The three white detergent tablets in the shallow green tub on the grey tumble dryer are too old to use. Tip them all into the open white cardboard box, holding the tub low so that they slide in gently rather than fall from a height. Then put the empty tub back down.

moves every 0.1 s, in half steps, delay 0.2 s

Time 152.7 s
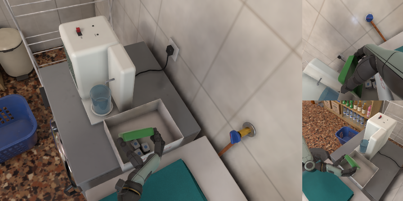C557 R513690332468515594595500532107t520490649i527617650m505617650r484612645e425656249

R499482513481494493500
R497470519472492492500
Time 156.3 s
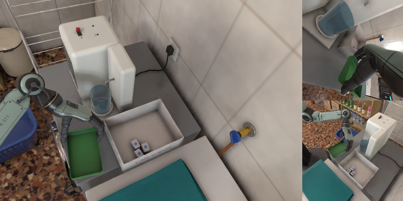C557 R461706337512585448596503527107t520490648i527616650m505616650r484612645e389662278

R496554507
R499536502
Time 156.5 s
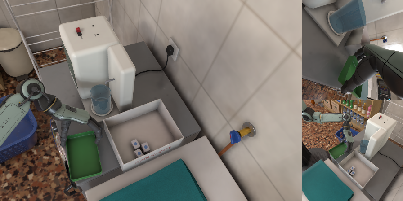C557 R460715338514583446596503529107t520490648i527616650m505616650r484612645e388662278

R500520500
R500510500
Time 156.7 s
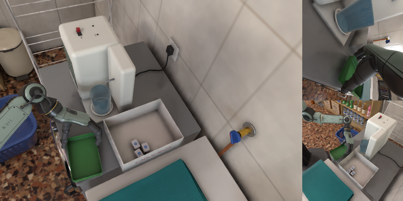C557 R459720338514583446595503530107t520490648i527616650m505616650r484612645e388662279

R500506500
hold
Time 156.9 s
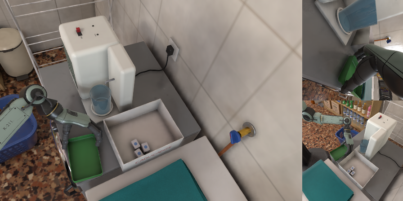C557 R459723338514583446595503530107t520490648i527616650m505616650r484612645e388662279

R500500500
hold
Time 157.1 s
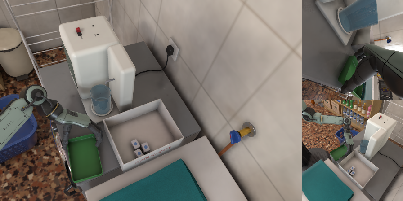C557 R459723338514583446595503530107t520490648i527616650m505616650r484612645e388662279

Rt499519504i501489502m499490501
Rt500506502i500496501m500497501
Rt500501500i500501500m500501500
Rt500501500r500501500
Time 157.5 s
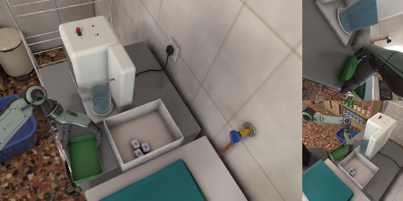C557 R459723338514583446595503530108t519489648i527616650m505616650r484612645e388662279

Rt499500500i500501500m500501500r500502500
Rt500500499m500501500
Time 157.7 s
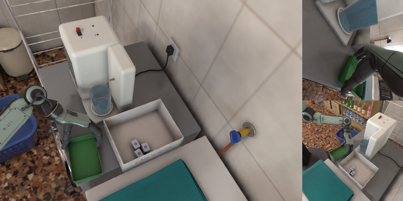C557 R459723338514583446595503530111t520487647i527617650m505617651r484612645e388662279

Rt500498498i500502500m500503500r500504500
Rt500492496i500507499m500509499r500509500
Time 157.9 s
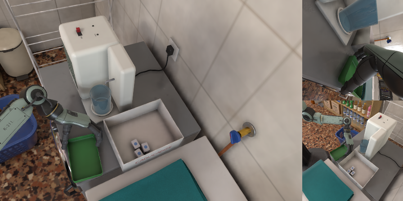C557 R459723338514583446595503530112t519487647i527619650m505618651r484612645e388662279

Rt500492496i500511497m500511497r500509500
Rt500495498i500507497r500511499
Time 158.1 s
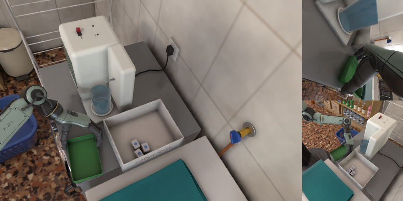C557 R459723338514583446595503530113t519487647i527620650m505619651r484614645e388662279

Rt500499500i500504498r500510497
R500492500t500501501i500505498r500507498
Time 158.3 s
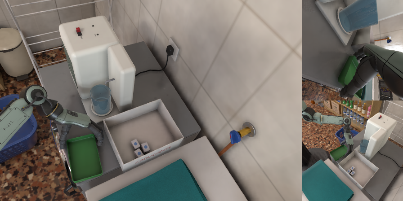C557 R459723338514583446595503530115t519483645i527625649m505624650r484620646e388662279

R500480500t500502501
R498462499t500502501
